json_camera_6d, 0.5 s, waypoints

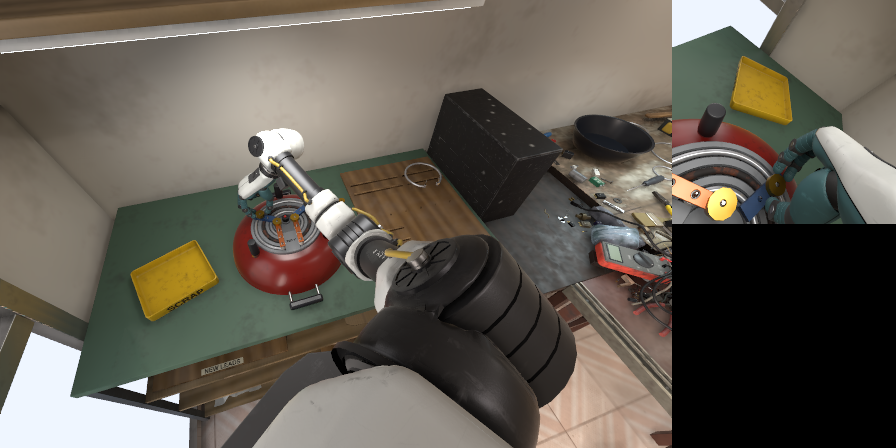R -218 -37 799, 1 63 78, -98 18 -13, 26, tips 16 25 124, 24 67 126, 6 65 125, -10 42 56, -22 42 51. Base. Head -51 51. Camera 732, 0 -63 -78
{"arm": {"position": [-0.218, -0.037, 0.799], "rotation": [0.222, 0.760, -0.611, -0.975, 0.178, -0.133], "gripper": 0.026, "thumb": [0.016, 0.025, 0.124], "index": [0.024, 0.067, 0.126], "middle": [0.006, 0.065, 0.125], "ring": [-0.010, 0.042, 0.056], "little": [-0.022, 0.042, 0.051]}, "base": [0.000, 0.000, 0.000], "head": [-0.890, 0.888]}

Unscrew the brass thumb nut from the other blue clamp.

{"arm": {"position": [-0.219, -0.038, 0.795], "rotation": [-0.744, 0.521, -0.419, -0.668, -0.574, 0.473], "gripper": 0.027, "thumb": [0.016, 0.025, 0.124], "index": [0.024, 0.068, 0.126], "middle": [0.006, 0.068, 0.125], "ring": [-0.010, 0.041, 0.061], "little": [-0.022, 0.041, 0.055]}, "base": [0.000, 0.000, 0.000], "head": [-0.890, 0.888]}
